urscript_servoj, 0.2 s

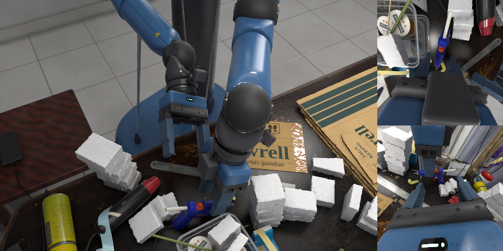R joints -51 7 80 -58 -32 -149, 527 168 102, 88 36 -32, 48 -71 52, 79. L joints 7 18 85 9 -91 -59, 597 241 75, 24 -14 -96, -78 -61 -11, 46. Torso joints 669. Camera 925 292 703, -60 -18 -78, -29 96 0
servoj([-0.8816, 0.1172, 1.4027, -1.0188, -0.5586, -2.6088]) # right
rq_move(41) # right
servoj([0.1189, 0.3210, 1.4885, 0.1633, -1.5816, -1.0222]) # left
rq_move(130) # left
set_torso([0.669])

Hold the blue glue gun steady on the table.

servoj([-0.8816, 0.1171, 1.4023, -1.0198, -0.5584, -2.6079]) # right
servoj([0.1135, 0.3301, 1.4231, 0.1609, -1.5246, -1.0201]) # left
rq_move(152) # left
